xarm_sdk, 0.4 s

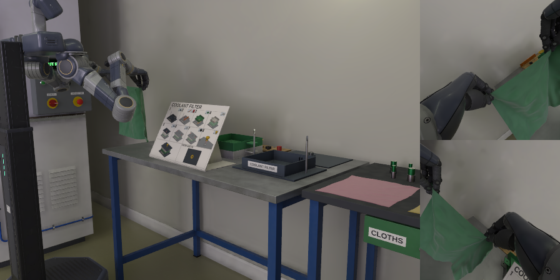R 469 -146 1197, 38 20 -90, 88 24 42, 0, tips 14 51 123, 22 55 127, 2 52 128, -13 47 122, -28 49 109. L 468 65 1192, 40 -17 -90, -89 18 -43, 0, tips 15 -53 122, 24 -57 127, 4 -47 125, -12 -47 122, -27 -49 109. Base. Camera -669 -1868 1270, 68 71 -17, 72 -69 -1
right.set_servo_cartesian([468.5, -146.5, 1197.2, 155.2, -4.7, 107.2])
right.set_gripper_position(0)
right.move_thumb(13.6, 51.3, 123.0)
right.move_index(21.7, 55.0, 126.7)
right.move_middle(2.4, 52.1, 128.3)
right.move_ring(-12.5, 47.1, 121.8)
right.move_little(-27.8, 49.0, 108.7)
left.set_servo_cartesian([468.2, 64.7, 1191.6, -154.7, -4.5, -103.9])
left.set_gripper_position(0)
left.move_thumb(14.7, -53.1, 122.3)
left.move_index(23.6, -56.7, 127.4)
left.move_middle(3.6, -46.8, 124.8)
left.move_ring(-12.4, -47.0, 121.6)
left.move_little(-27.1, -49.2, 109.5)
base.move(0.0, 0.0, 0.0)

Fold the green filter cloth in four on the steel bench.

right.move_thumb(21.6, 91.2, 96.4)
right.move_index(19.0, 26.5, 112.4)
right.move_middle(5.4, 34.4, 118.0)
right.move_ring(-12.5, 47.2, 121.6)
right.move_little(-27.8, 49.4, 108.7)
left.set_servo_cartesian([468.2, 64.7, 1191.7, -154.7, -4.5, -103.9])
left.move_thumb(21.6, -90.2, 96.8)
left.move_index(17.9, -24.0, 111.7)
left.move_middle(5.5, -34.1, 117.3)
left.move_ring(-12.4, -46.5, 121.8)
left.move_little(-27.0, -49.9, 109.5)
base.move(0.0, -0.1, 0.0)
